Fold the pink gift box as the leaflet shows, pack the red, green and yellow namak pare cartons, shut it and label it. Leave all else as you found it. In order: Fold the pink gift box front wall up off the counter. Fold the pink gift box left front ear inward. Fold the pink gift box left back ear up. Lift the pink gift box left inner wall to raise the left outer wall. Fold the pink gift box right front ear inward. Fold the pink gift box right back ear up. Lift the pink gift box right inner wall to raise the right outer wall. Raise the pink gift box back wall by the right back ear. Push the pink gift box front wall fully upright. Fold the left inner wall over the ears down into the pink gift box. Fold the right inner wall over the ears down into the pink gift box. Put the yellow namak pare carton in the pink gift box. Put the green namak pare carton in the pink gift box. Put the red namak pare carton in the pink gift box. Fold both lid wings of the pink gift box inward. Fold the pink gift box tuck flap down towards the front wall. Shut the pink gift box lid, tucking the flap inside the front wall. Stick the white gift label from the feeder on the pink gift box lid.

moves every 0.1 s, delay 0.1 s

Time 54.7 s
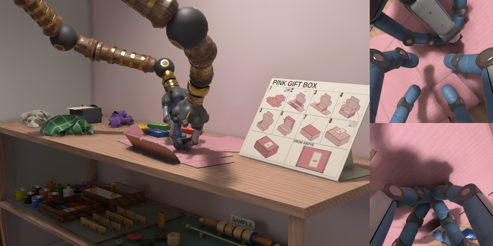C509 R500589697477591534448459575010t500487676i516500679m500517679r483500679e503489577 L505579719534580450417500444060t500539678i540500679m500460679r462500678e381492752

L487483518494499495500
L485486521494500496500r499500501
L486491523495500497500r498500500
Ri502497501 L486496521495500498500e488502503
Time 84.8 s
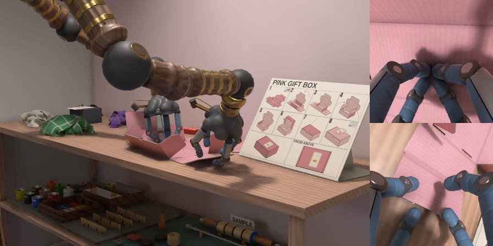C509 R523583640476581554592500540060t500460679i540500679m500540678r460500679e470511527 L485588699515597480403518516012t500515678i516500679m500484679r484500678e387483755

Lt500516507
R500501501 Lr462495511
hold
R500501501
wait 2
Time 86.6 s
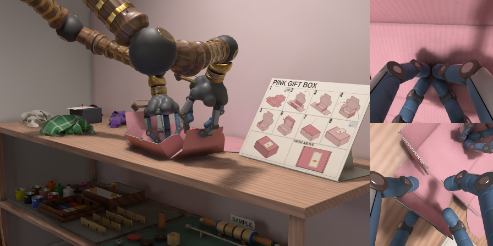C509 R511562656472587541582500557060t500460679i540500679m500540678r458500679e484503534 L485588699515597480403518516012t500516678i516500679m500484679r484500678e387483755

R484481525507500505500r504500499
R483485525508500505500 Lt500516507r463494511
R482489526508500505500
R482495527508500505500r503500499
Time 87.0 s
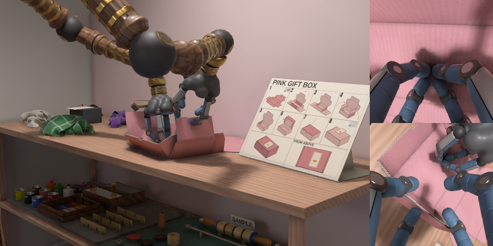C509 R504554667466580550583500557060t500460679i540500679m500540678r460500679e483505538 L485588699515597480403518516013t500516678i516500679m500484679r484500678e387483755

R482500527508500506500e492512513
R484504524507500505500
R486506520506500504500
R488508516506500503500
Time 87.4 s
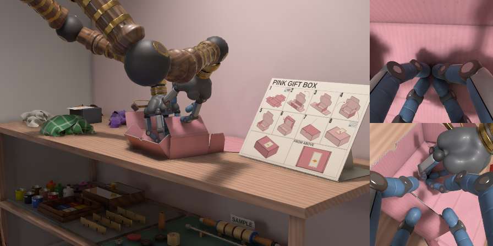C509 R496554678460571557582500557060t500460679i540500679m500540678r462500678e480510543 L485588699515597479403518516013t500516678i516500679m500484679r484500678e387483755

R492507511504500502500
R501501498501500501500
R511494485498500499500r499500500
R516490478496500497500e509489486
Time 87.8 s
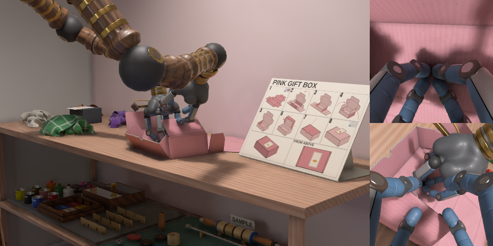C509 R495555679458568560582500557060t500460679i540500679m500540678r463500678e476513545 L485588699515597479403518516012t500516678i516500679m500484679r484500678e387483755

R516491477496500497500r497500501e510488485
R516497476496500498500e507490486
R517502475496500498500r497500501e504492487
R518504475496500497500e503492487
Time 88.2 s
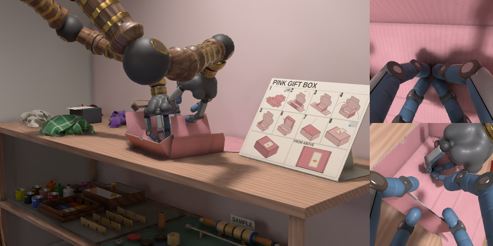C509 R502553668462573556582500557060t500460679i540500679m500540678r461500678e480509539 L485588699515597479403518516012t500516678i516500679m500484679r484500678e387483756

R518505474496500498500r498500501e503492488
R518503474r500500501e501493488
R517498477r501500500e501494488
R510479486e507490491
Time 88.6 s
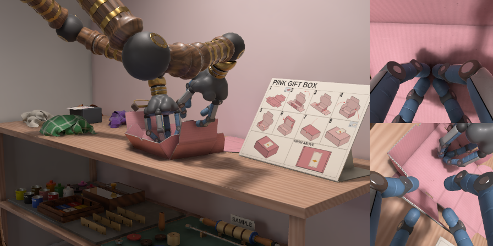C509 R511554657463576553583500556060t500460679i540500679m500540678r459500680e480506533 L485588699515597479403518516012t500516678i516500679m500484679r484500678e387483755

R502462496e512487494
R500472501
R499491502
R499500502500499500500 Lr464494511
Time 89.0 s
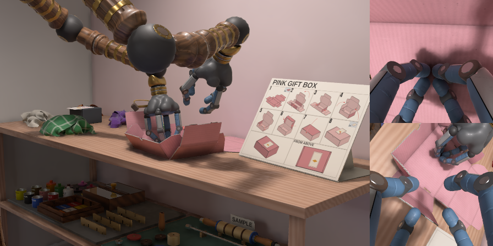C509 R512543654464577553583500556060t500460679i540500679m500540678r460500679e483502529 L485588699515597480403518516012t500516678i516500679m500484679r484500678e387483756

Lt500515508
R501501502500499499500t500503500i497500500m500498501r503500500
R508504507497494496500t500509500i492500500m500493501r509500500
R516508514494488493500t500502500i495500500m500495500r505500500 Lt500517507
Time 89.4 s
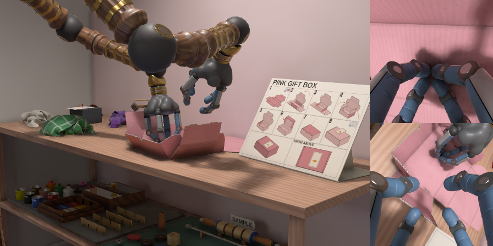C509 R513544655463577552581499558058t500462679i539500679m500539679r461500679e484501530 L485588699515597480403518516011t500514678i516500679m500484679r483499678e386483756

R520510519493486491500t500507498i491500497m500491497r510500497
R520510520492486491500t500503500i498500500m500497500r503500500
R518508522492485491500t500505500i496500500m500496500r504500500e531472538 Lt500517507
R516508523493485490500m500497501e527473540 Lt500517507
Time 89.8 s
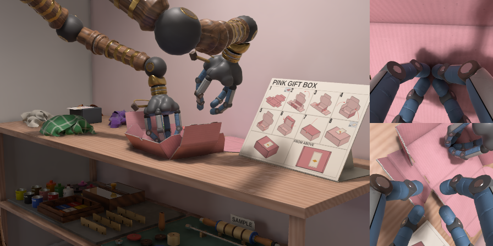C509 R521548662464587535566498575043t500469678i531500678m500532678r470500678e497492543 L485588699515597479403518516012t500515678i516500679m500484679r483499678e387483756

R515508524493486490500t500504498i494500498m500494497r506500497e522476541
R514508524493486490500t500511495i484500493m500484493r517500493 Lr465495511
R514508525493486490500t500501500i499500500m500499500r501500500
R514509525493486490500t500503499i495500498m500494498r505500498
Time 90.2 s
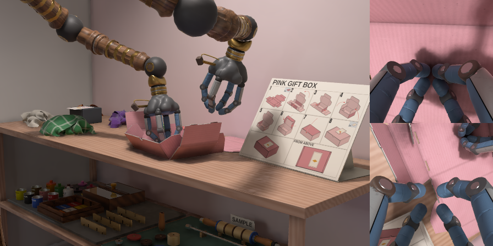C509 R528552672471594517546498589025t500477676i522500675m500522675r479500675e508481562 L485588699515597480403518516012t500515678i516500679m500484679r483500678e387483756

R513511523493486490500t500494503i508500504m500508504r491500504
R511514521493486490500
R507520517493486491500m500506503 Lt500517507
R503525512494488492500e497495532
